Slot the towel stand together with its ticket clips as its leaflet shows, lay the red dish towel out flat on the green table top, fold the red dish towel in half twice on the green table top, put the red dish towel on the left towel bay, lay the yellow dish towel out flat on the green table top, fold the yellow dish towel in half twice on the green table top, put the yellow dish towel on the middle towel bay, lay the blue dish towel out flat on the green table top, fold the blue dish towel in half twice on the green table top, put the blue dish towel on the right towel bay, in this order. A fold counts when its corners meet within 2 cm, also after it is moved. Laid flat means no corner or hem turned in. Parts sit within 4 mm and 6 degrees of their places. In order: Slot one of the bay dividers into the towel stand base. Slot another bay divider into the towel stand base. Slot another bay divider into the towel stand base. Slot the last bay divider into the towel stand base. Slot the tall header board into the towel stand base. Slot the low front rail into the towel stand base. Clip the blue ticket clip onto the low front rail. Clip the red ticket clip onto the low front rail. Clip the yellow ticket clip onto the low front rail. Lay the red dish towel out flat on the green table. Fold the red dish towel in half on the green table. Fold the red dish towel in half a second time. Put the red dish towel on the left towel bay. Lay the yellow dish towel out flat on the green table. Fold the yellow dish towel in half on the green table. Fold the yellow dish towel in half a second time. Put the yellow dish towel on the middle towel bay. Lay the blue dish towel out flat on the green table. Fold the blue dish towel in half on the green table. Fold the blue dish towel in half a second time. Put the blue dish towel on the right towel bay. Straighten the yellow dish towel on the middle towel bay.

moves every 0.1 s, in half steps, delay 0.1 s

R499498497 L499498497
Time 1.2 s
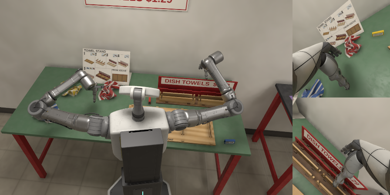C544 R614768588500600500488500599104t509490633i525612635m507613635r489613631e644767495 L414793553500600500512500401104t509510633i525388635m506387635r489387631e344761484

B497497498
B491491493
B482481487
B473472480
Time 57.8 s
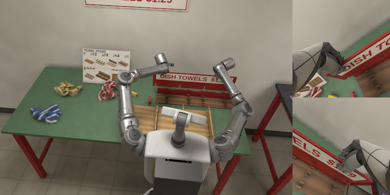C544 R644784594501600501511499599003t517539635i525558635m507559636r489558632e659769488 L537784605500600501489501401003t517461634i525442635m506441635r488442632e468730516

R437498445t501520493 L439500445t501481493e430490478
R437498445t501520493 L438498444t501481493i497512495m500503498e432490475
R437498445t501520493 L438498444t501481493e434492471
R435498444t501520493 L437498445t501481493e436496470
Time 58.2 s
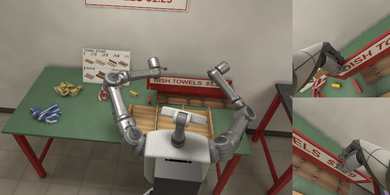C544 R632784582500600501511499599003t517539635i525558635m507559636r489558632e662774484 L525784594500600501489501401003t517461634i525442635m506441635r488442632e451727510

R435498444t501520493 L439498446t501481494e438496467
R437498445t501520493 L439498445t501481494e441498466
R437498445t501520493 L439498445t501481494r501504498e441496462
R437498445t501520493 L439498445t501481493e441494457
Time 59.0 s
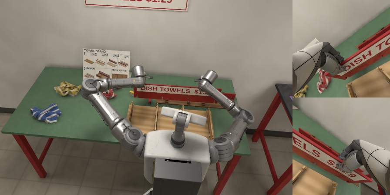C544 R606784559500600501511499599003t517539635i525558635m507559636r489558632e662779483 L499784570500600501489501401003t517461635i524442636m506441635r489442631e423725491

R465508464t501520493i499494498e503482502 L467508465t500481493
R477512475t501520493e500502500 L479514476t500481493
R486516485t501520493e497510501 L488516484t500481493
R493512489t501520493 L496512491t500481493
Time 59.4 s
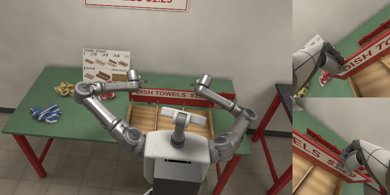C544 R598786552500600501511499599003t517539635i525558636m507559636r489558632e664775483 L491786563500600500489500401003t517461635i525442636m506441635r489442632e416725484

R496506491t501520493 L500506493t500481493
R499500495t502520493 L501500494t500481493
Rt502520493 Lt500481493
Rt502520493 Lt500481493
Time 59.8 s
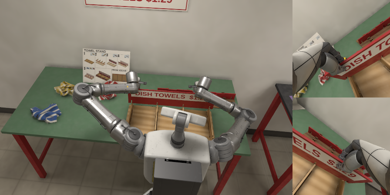C544 R597789550500600500511500599003t517539635i525558636m507559636r489558632e664776482 L490788561500600500489500401003t517461635i525442636m506441635r489442632e415726483

Rt502520493 Lt500481493m500502499
Rt502520493 L503498499t500481493
R502498501t502520493 L503498502t500481493
R502498504t502520493 L506498506t500481493
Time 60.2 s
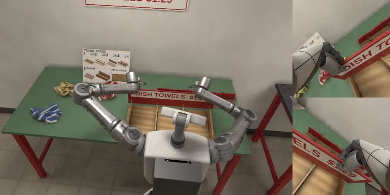C544 R597789550500600500511500599003t517539635i525558636m507559636r489558632e664776482 L490789561500600500489500401003t517461635i525442636m506441635r489442632e415726483

R506500506499502502500t502520493 L508498509t500481493
R506500506t502520493 L508498509499500502500t500481493
R502500504t502520493 L507500504t500481493
R500500500t502520493 L503502499t500481493
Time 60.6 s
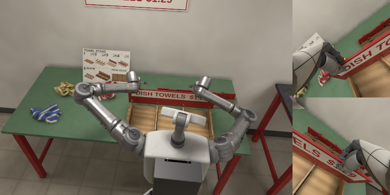C544 R598789551499600499511501599003t517539635i525558636m507559636r489558632e664777482 L491789563500600500489500401003t517461635i525442636m506441635r489442632e416726485

R499502497t502520493 L501504498t500481493i498513494
R499504497t502520493 L502504497t500481493
R500508500t502520493 L504506498t500481493i497513494
R500510500t502520493 L503508499t500481493
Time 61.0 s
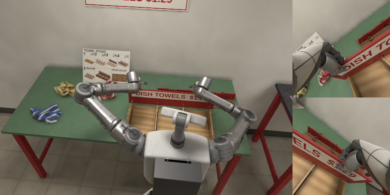C544 R598791552499600499511501599003t517539635i525558636m507559636r489558632e664777482 L491790563500600499489499401003t517461635i526443635m506441635r489442632e416727485

R501510498t502520493 L503508499t500481493
R499508497t502520493 L503508499t500481493
R499508497t502520493 L504508498t500481493
R501508498t502520493i499495498 L502508497t500481493
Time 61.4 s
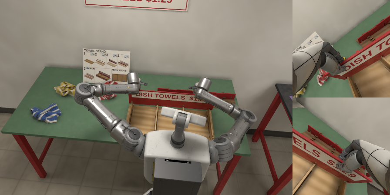C544 R598793552499600499511501599003t517539635i525558636m507559636r489558632e664779481 L491793564499600499489499401003t517461635i524442635m506441635r489442632e416728486

R501508498t502520493 L502508497t500481493
R500508500t502520493 L503508499t500481493
R498508499t502520493r500494497 L503508499t500481493
R499508497t502520493 L501508498t500481493
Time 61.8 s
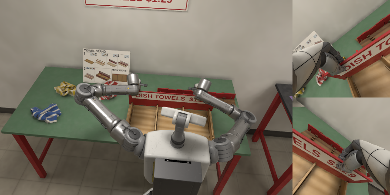C544 R598796552499600499511501599003t517539635i525558635m507559636r489558632e664780481 L491795564499600499488499401003t517461635i524442635m506441635r489442632e416729486

R499508497t502520493 L502508497t500481493
R499508497t502520493 L502508497t500481493
R501508498t502520493 L502508497t499481493
R501508498t502520493 L504508498t499481493
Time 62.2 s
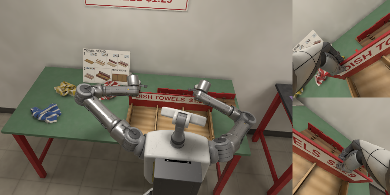C544 R598798552499600499511501599003t517539635i525558635m507559636r489558631e664782480 L491798564499600499489499401003t517461635i524442635m506441635r489442632e416731486

R501508498t502519493 L504510498t499481493
R499510497t502520493 L503510499t499481493m500501500
R498510499t502520493 L501508498t499481493
R498508499t502520493 L502508497t499481493
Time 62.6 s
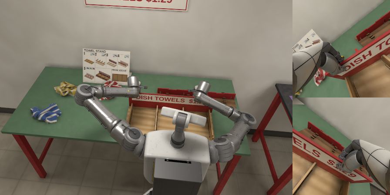C544 R598800552499600499511501599003t517539635i525558635m507559636r489558631e664784479 L491800564500600499488499401003t517461635i524442635m506441635r489442632e416732487

R499506497t502520493 L502508497t499481493
R499508497t502520493 L502508497t499481493e505504507
R498508499t502520493 L503508499t499481493e505502507
R500508500t502520493 L503508499t499481493e505504507
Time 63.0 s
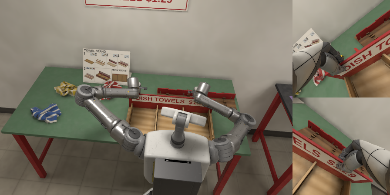C544 R598803552499600499511501599003t517539635i525558635m507559636r489558631e664785479 L491803564500600499489499401003t517461635i524442635m506441635r489442632e416733487

R499508497t502520493 L504510498t499481493e505506507
R499508497t502520493 L502508497t499481493
R499506497t502520493 L502506497t499481493
R499504497t502519493 Lt499481493
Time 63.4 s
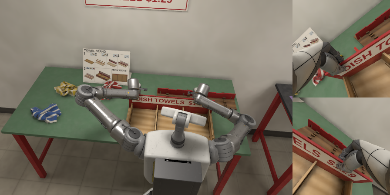C544 R598805552499600499511501599003t517539635i525558635m507559636r489558631e664786478 L491805564500600500488499401003t517461635i524442635m506441635r489442632e416734488

Rt502519493 Lt499481493
Rt502519493 Lt499481493
Rt502519493 Lt499481493
Rt502519493 L501504498t499482493
Rt502519493 Lt498482493
R498504499t501512496i500497499m499496498r500497498 Lt499489497i499508497r500502499
R498500499t500502500i500499500m500499500r500499500 L501500498t500498500i500501500m500501500r500501500
Rt500499500i500501500m500501500r500501500 Lt500500501i500499500m500499500r500499500
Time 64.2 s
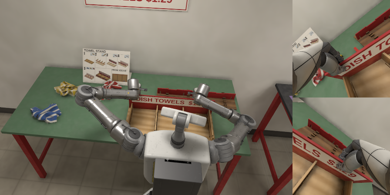C544 R598806552499600500511500599003t517539635i525558635m507558635r489558631e664786478 L492805564500600500488500401003t517461634i524443635m506441635r489442632e416734488

L501500498t500500499
Ri500501500m500501500r500501500 Lt500500499i500499500m500498500r500498500
Rt500500499i500502500m500502500r500502500 Lt500500499i500499500m500498500r500498500
R501492498t500497500i500504500m500504500r500504500 L499492497t499503500i500496500m500495500r500496500
